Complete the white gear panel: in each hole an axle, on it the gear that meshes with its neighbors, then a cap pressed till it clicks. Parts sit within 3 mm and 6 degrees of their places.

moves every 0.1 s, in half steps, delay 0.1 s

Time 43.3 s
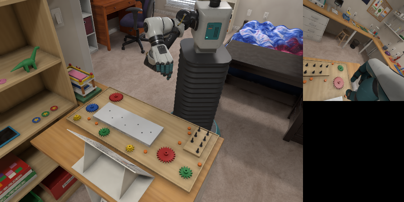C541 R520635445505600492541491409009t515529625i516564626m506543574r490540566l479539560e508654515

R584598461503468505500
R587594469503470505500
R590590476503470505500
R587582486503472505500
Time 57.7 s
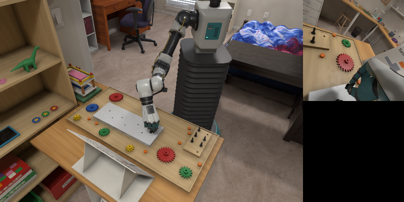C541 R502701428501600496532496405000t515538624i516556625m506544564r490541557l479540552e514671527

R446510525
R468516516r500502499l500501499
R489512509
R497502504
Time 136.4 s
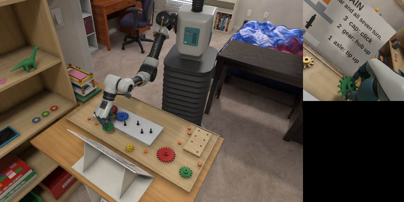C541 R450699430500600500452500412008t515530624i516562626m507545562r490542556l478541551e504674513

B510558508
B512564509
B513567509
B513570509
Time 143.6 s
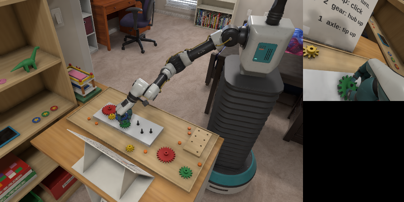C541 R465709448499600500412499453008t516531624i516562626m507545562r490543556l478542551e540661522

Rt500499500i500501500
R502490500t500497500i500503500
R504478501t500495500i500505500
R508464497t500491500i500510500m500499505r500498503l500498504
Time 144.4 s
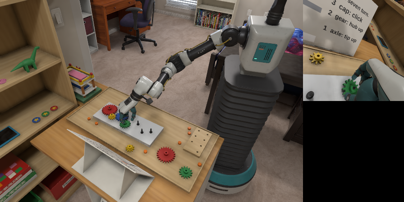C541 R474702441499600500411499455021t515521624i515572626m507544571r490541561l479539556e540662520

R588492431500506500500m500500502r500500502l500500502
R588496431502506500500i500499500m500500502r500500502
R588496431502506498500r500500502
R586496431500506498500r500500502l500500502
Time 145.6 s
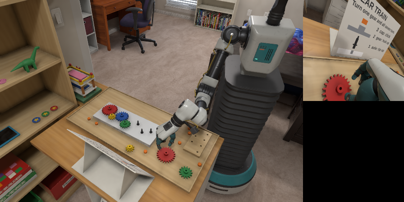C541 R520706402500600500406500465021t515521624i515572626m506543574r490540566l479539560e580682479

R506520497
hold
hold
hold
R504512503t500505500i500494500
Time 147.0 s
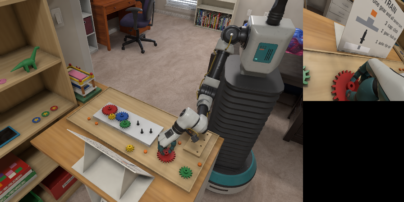C541 R520715402500600500406500466010t515529625i516563626m506544574r490540566l479539560e581683480

R488440515500504500500t501511497m500500497
R478430529500508500500t501512497i502489497m500500497r500500497l501500497
R461432551500512502500m500500497r500500497
R446446569500514502500m500500497l501501498
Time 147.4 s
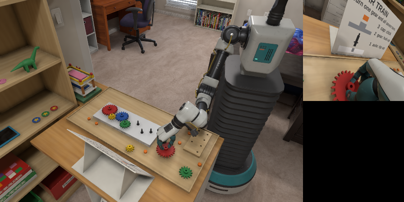C541 R517704406500600500405500469009t515528624i516560625m506544570r490540562l479539556e576682481

R436466582500516500500m500500497r500500497l500500498
R432478586500516500500
R434488586500518502500m500500497r500501497l500500498
R434492588500518502500
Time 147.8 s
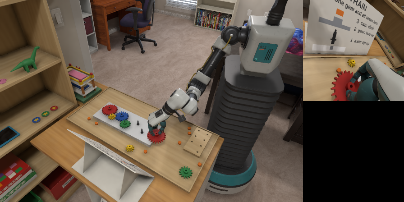C541 R506698420499600500402499479009t515528624i516560626m506544567r490540559l479540554e565681492

R434496586500516502500m500500497l500501498
R434496584502514500500t502512497r499501498
R439498576502512500500
R449500564500510500500m500501499r499501499l500501499
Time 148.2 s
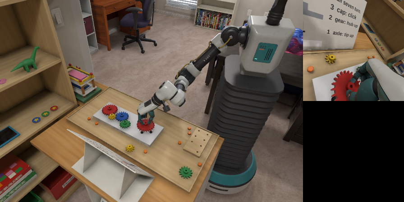C541 R492698438498600500401498490009t514528624i516560626m506544564r490541557l479541552e551674510

R465506548500508502500
R477508533
R490506517
hold
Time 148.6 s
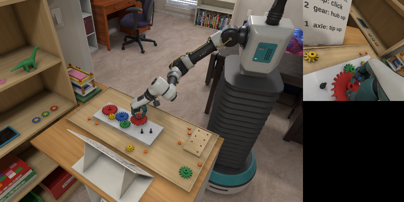C541 R484700449498600501400498495009t514528624i516560626m506545563r490542556l478541551e544667522

hold
hold
R500502500500510500500
R500508500500520500500t503512497r500501499
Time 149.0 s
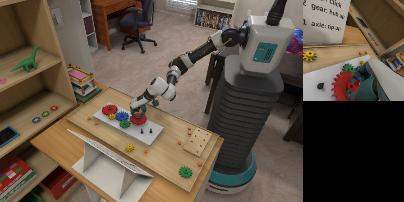C541 R483700449498600501400498496009t514528624i516560626m506545563r490542556l478542551e544667522

R500514498500516500500
R502514498
R502512500
R502508502
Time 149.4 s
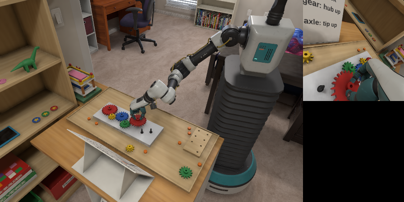C541 R483704449498600501400498505009t516528624i516560626m506545563r490543556l478542551e547670518

hold
hold
R502496502496496499500
R502492502492492499500
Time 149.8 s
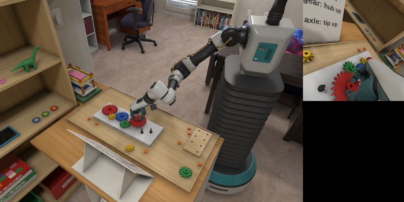C541 R483704449498600500400498504009t516529624i516560626m506545563r490543556l478542551e547670519

R501492504494492499500
R503494505
hold
R504498501
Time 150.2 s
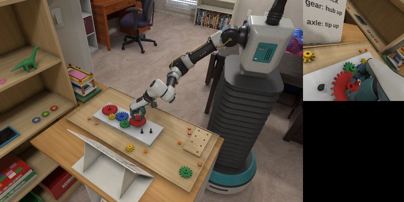C541 R483704450498600497400498500009t516528624i516560626m506545563r490543556l478542551e545667523

R502502500
R502504500
R502502500
R502498500498500500500
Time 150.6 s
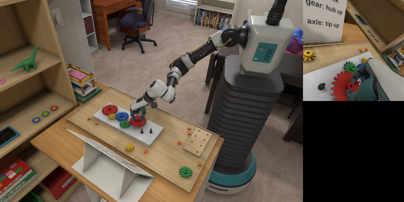C541 R483705449499600497400499500009t516528624i516560626m506545563r490543556l478542551e545668523

hold
hold
hold
R502506500
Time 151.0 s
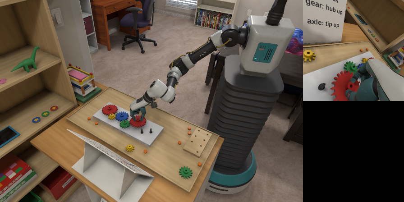C541 R483705449499600496400499501009t516528624i516560626m506545563r490543556l478542551e545668524

R502516500
R504520501
R502516500
R502508500
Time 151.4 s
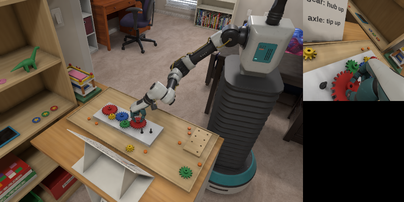C541 R483709449499600496400499500009t516529624i516560626m506545563r490543556l478542551e547670523

hold
hold
Rt501509498i500492498
R504494501t500503499i500497499
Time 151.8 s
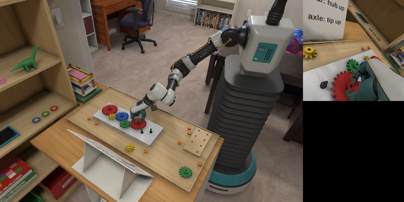C541 R483710449499600496400499500009t516529624i516560626m506545563r490543556l478542551e547670523

Rt500499500i500501500
R506492501t500496500i500503500
R506478501t500495500i500505500
R503464494500498500500t500491500i500511499m500498503r500499504l500499504
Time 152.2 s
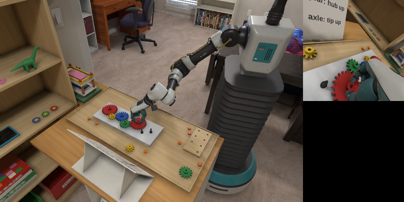C541 R483708449499600496400499500014t516525624i516564626m506545563r490543556l478542551e547669523

R494460469502494500500t500496500i500508499m500497505l500499503
R488464438502488500500t500499500m500499509r500498507l501498506
R484476411502482498500m500500506r500499503l500499503
R480486396502476500500m500501506l500500503
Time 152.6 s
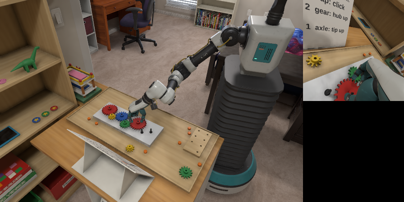C541 R481702439500600497400499493021t516521624i516572625m506543571r490541562l478539556e548671509

R481496390504472501500r500500502l500500502
R480502392504474501500
R484512407502478500500
R488522426500482502500r500500502l501500501
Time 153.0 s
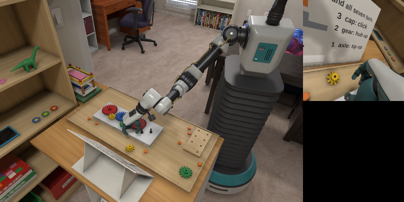C541 R476702420501600500403501477021t516522624i516572625m507543574r490541564l478539558e552669489

R494530455500488502500r500500502
R499530480l501500501
R501520496
hold
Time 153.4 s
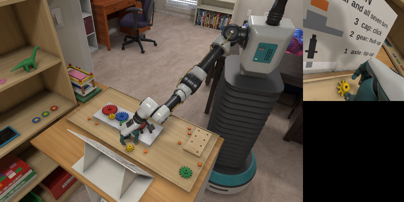C541 R475708411501600500405501470021t516522624i516572625m507543574r490541565l479539559e555663476

hold
hold
R502514502t499505500i499497500
R502530502
R502532502i500497500
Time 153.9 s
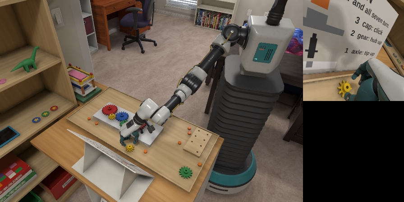C541 R475710411500600500404500470020t515523624i515572625m507543574r490541566l479539559e555664476

R502518502t500504500i500496500
R502506502t500504500
Ri500496500
Rt500504500i500496500
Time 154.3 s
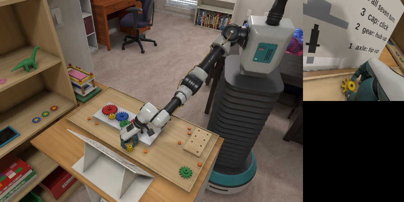C541 R474715411500600500405500470011t515529624i515567625m507543574r490541566l479539559e556664475

R504492503t500499500
R504480503500498500500i500496500
R504464503500496502500t500501500i500499500
R505446507500490502500t501507499i501496499m500500499l500500499
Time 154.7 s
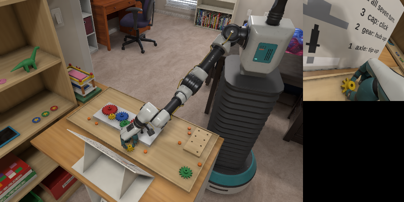C541 R475714411500600500405500470010t515528624i515564625m507543574r490541566l479539559e556664476

R510436517500484500500t501512497i501492497m500500497r500500497l500500497
R519432535500478500500t501512497i502490497
R529438550500474500500m500500497r500500497
R539456566500470500500i502490497m500500497r500500497l501501498
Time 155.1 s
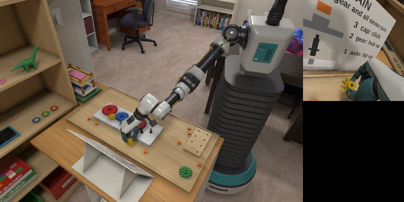C541 R477702415499600500409499458007t515532624i516563625m507543571r490540563l479540557e551668489

R546476575498470500500m500500497l501501498
R547492573500474500500m500500497r500500497l501501498
R542500562500478500500i501490497m500500497r500501497l500500498
R531508543500486498500
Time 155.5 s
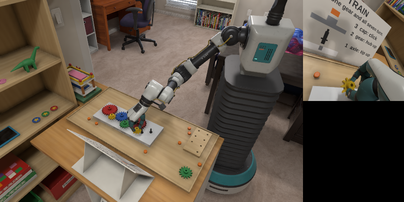C541 R484698428498600499417498444007t515531624i516563625m507543568r490541560l479540555e546669510

R520512529500492498500m500500497r500501497l500500498
R512508514
R505502505
Rm500501498r500501499l500501499
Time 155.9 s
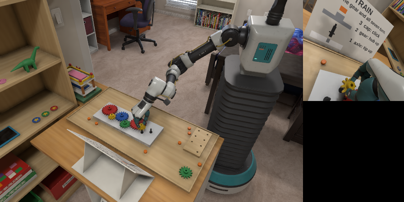C541 R489700434498600499422498438007t515531624i516563625m507544565r490541557l479541552e542665523

hold
hold
R504502503500500498500
R504510503
